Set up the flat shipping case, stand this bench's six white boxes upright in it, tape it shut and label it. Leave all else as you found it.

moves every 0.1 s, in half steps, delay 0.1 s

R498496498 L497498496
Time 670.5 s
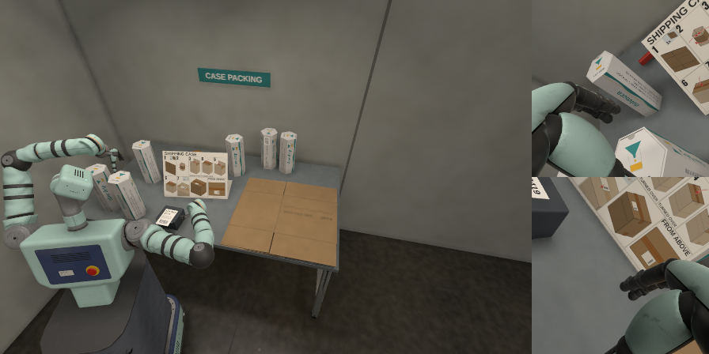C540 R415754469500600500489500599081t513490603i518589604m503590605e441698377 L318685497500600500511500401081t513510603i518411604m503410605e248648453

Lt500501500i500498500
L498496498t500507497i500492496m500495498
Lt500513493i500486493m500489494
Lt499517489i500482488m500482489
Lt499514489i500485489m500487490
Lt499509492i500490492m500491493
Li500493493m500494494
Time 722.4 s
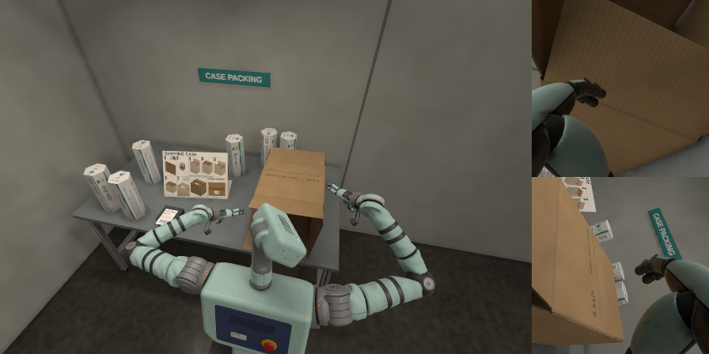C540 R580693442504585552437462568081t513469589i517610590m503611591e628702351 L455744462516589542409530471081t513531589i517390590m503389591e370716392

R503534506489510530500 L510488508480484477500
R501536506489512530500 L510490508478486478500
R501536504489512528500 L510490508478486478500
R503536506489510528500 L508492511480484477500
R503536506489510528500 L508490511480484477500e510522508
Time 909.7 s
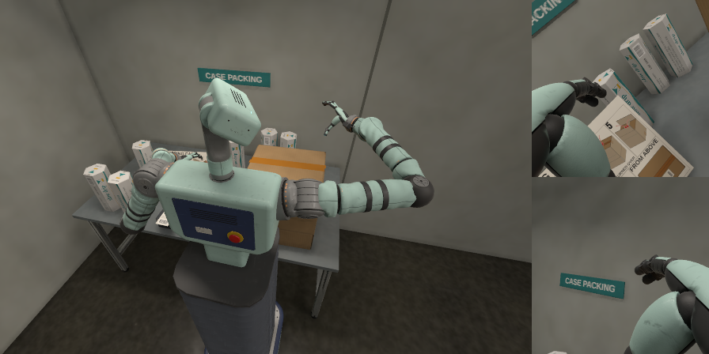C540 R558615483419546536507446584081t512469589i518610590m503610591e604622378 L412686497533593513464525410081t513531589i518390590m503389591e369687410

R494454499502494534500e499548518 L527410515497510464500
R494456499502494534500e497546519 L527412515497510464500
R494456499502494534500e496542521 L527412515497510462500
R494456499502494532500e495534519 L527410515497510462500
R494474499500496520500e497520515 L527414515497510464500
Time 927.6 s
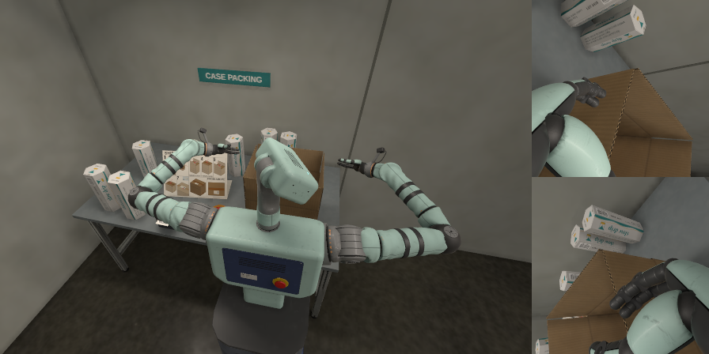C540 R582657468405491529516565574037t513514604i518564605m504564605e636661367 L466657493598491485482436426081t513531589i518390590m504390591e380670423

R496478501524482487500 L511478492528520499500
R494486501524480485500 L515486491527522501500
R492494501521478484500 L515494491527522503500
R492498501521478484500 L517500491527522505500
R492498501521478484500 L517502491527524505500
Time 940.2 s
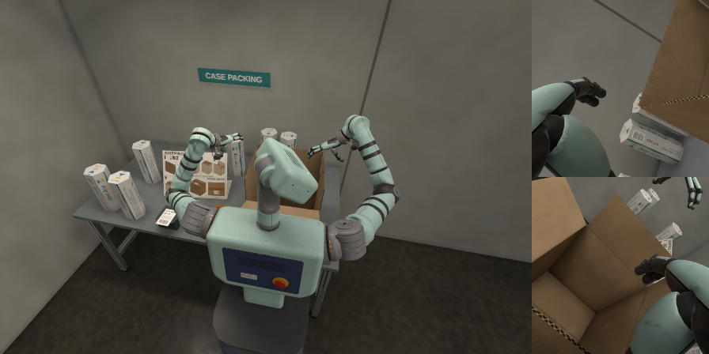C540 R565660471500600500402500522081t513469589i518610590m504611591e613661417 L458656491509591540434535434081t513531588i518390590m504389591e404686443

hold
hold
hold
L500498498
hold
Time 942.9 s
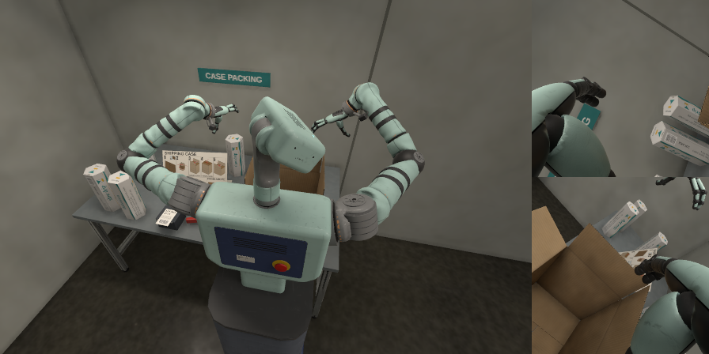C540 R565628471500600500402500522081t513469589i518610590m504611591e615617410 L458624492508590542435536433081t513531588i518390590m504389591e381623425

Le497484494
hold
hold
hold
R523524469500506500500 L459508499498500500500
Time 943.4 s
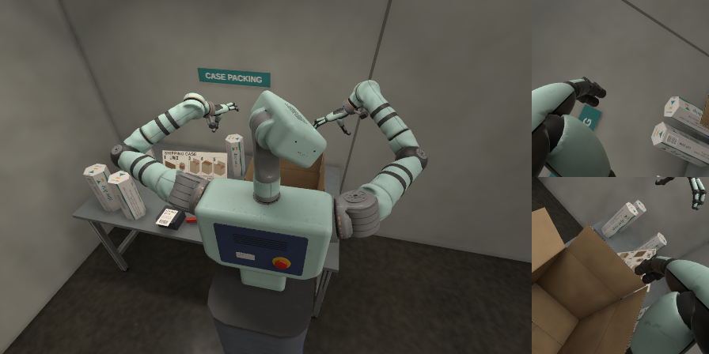C540 R565628471500600500402500522081t513469589i518610590m504611591e616616409 L458624492508591542435536433081t513531588i518390590m504389591e380621424

R548552442500512500500 L417520501496502501500
R556560431500514500500 L404522498496502503500e464492429
R556560429498514500500 L404522496496500503500e472504438
R551564434498516500500 L402524500496500501500e481518453
R546570439498516500500 L403526506494500501500e485534464
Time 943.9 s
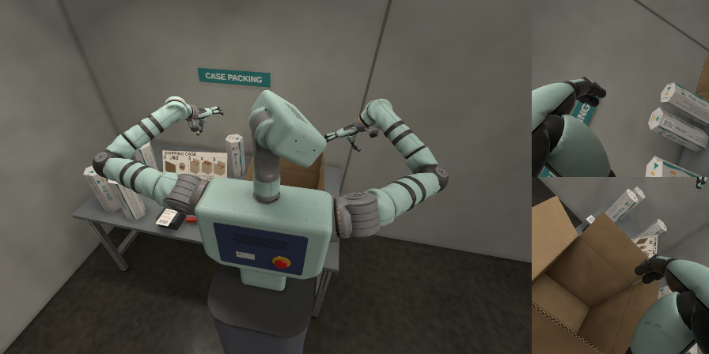C540 R578643456500600501406500533081t513469589i518610590m504611591e630626387 L435630493508592539434534433081t513531588i518390590m504389591e372622406

R536572444498518500500 L404526508
R527576448498518500500 L403528506496500503500
R519580448498518500500 L401526504494500503500
R511584447500520500500 L403524502494500503500
R503588449500522500500 L404524498494500503500
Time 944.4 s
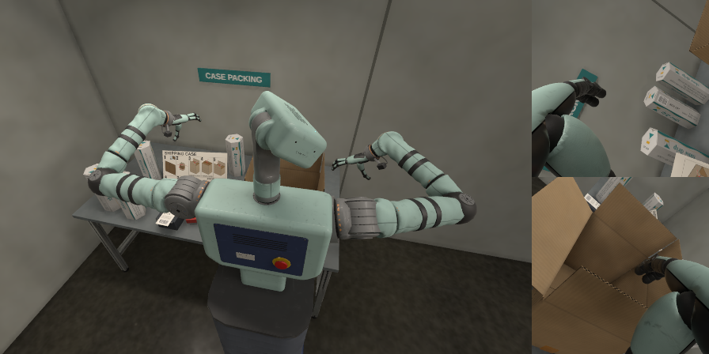C540 R586665441500600500413500550081t513469589i518610590m504611591e635630363 L409638495508593535433531432081t513531588i518390590m504389591e370632400

R497592452498522498500 L404524498493500503500
R496594456498522498500 L407522493491500504500
R494592456500522500500e495532452 L410522484485502505500
R492592457500522500500e494538454 L412520474479504508500
R494594456500522500500 L414514465475504509500
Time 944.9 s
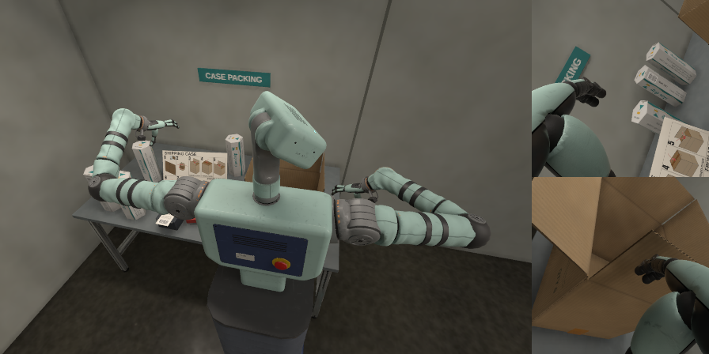C540 R585691429500600499426500567081t513469589i518610590m504611591e634637349 L382645492506596526431523431081t513531588i518390590m504389591e370632399

R494594456500522500500 L417512457471504507500
R494586458500520500500 L424510453471506507500
R497550472502512500500 L456508470475504509500
R500514490 L488504492481500508500
R502500500500500498500 L502502502489500504500
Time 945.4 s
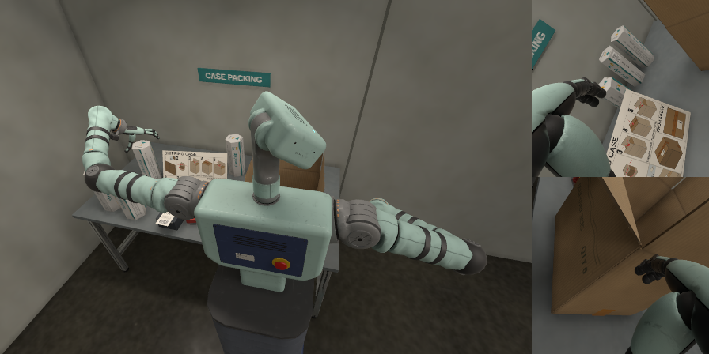C540 R583712419499600500438500578081t513469589i518610590m504611591e631646341 L365649482500600503428502431081t513531588i518390590m504389591e370624403

hold
hold
hold
hold
hold
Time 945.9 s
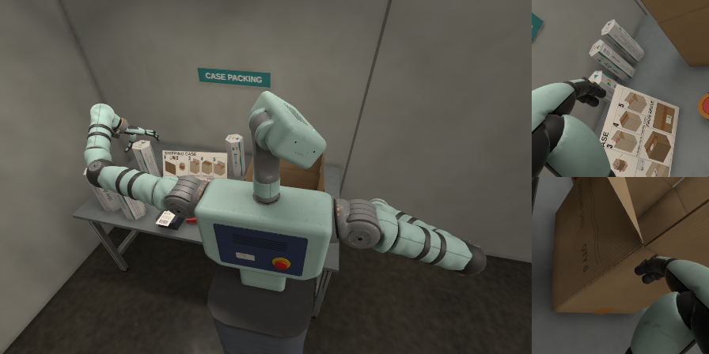C540 R583712420500600499437500578081t513469589i518610590m504611591e631646341 L365650483499600500428499431081t513531588i518390590m504389591e371624403

L501494496
hold
hold
hold
B500498500
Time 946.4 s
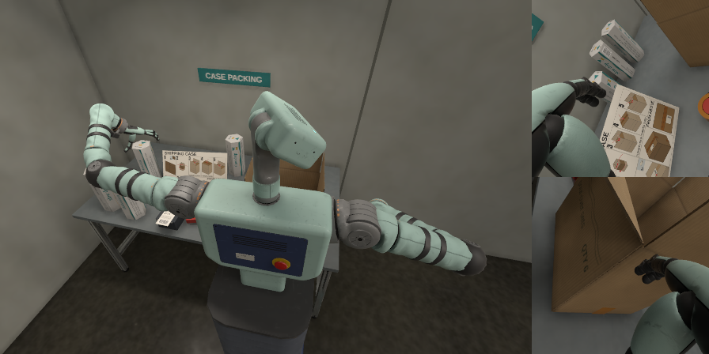C540 R583712420500600499437500578081t513469589i518610590m504611591e631646341 L365649482499600500428499431081t513531588i518390590m504389591e371623403

B500493500
B500486500
B500478501
L513490495 B499470501
B499463501
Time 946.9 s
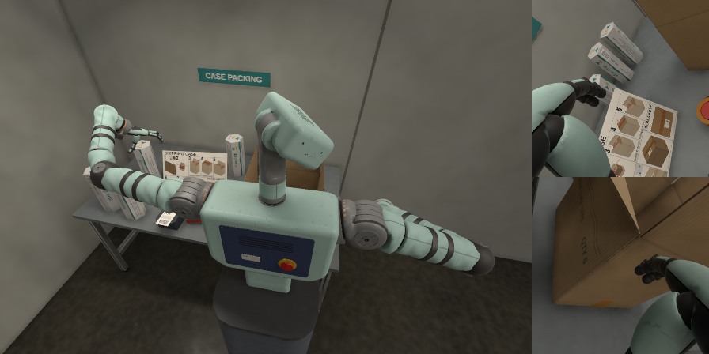C540 R592712418501600499437501578081t513469589i518610590m504611591e641646339 L373650480500600499428499431081t513531588i518390590m504389591e380623400

B500457501
B500452502
B499446502
B499441502
B500438502
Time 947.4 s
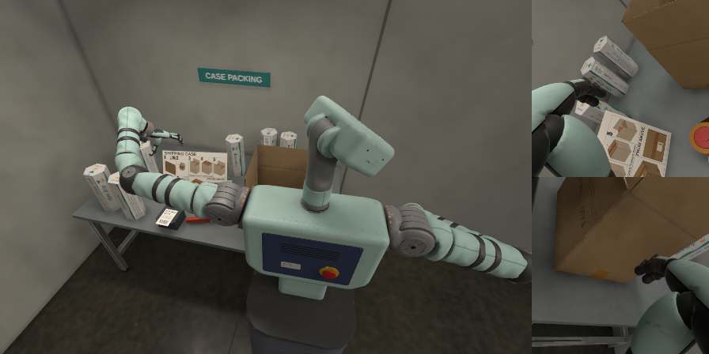C540 R619712413500600499437501578081t513469589i518610590m504611591e668646335 L400649473500600500428499430081t513531588i518390590m504389591e407623394

B500435502
B499432502
B499430502
B500429502
B500430502
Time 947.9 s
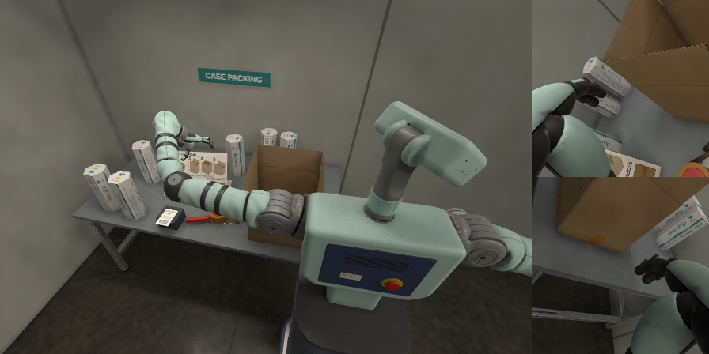C540 R656712405500600499436500577081t513469589i518610590m504611591e705646328 L437649464499600500429499430081t513531588i518390590m504389591e444623385

B499432503
B499434503
B499436502
B500439501
B500443502
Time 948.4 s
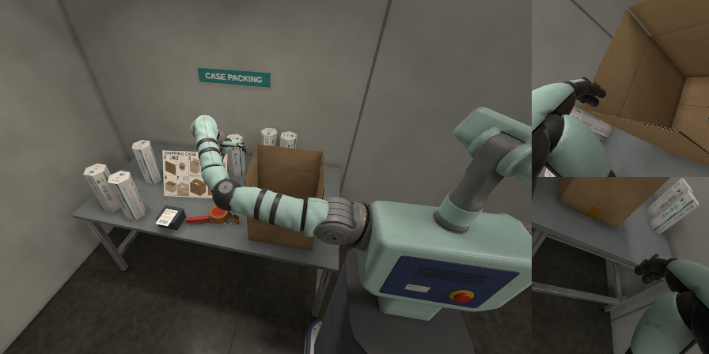C540 R691712399500600500436500576081t513469589i518610590m504611591e741646322 L472649456499600500429499429081t513531588i518390590m504389591e479623377

B499448502
B499454501
B500460501
B500467501
B500474501
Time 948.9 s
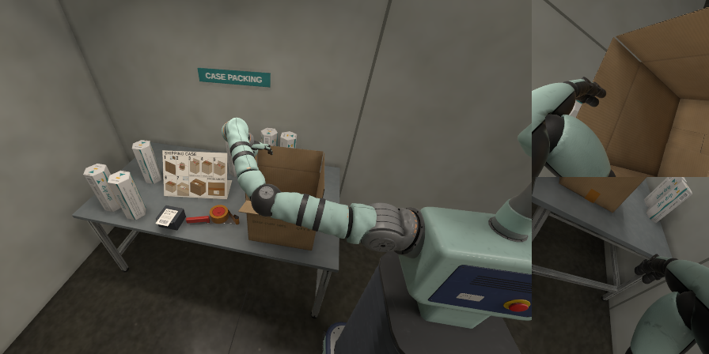C540 R715712395500600500435500576081t513469589i518610590m504611591e765646318 L496648451499600500430499429081t513531588i518390590m504389591e503623372

B500481501
B500488501
hold
B503499500
B509500500
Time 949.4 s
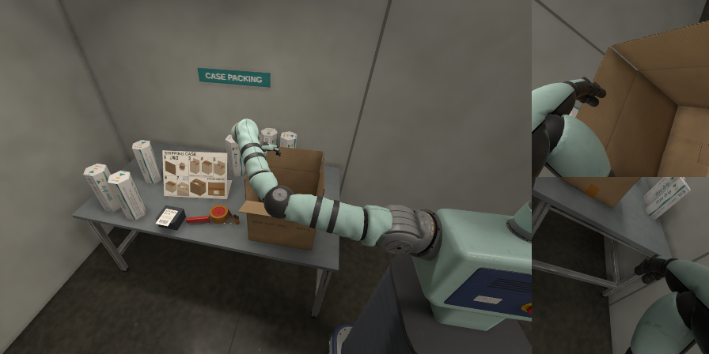C540 R721712394500600500435500576081t513469589i518610590m504611591e771646318 L500649450499600500430499429081t513531588i518390590m504389591e508623371

B516499500
B522498500
B528498501
B535497501
B540496501
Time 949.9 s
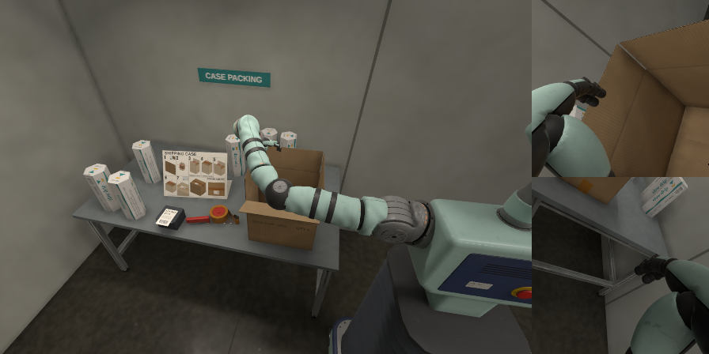C540 R723712408500600500435500576081t513469589i518610590m504611591e774647332 L503649462499600500430499429081t513531588i518390590m504389591e512623384

B545496501
B550496502
B554496502
B558495502
B561494502
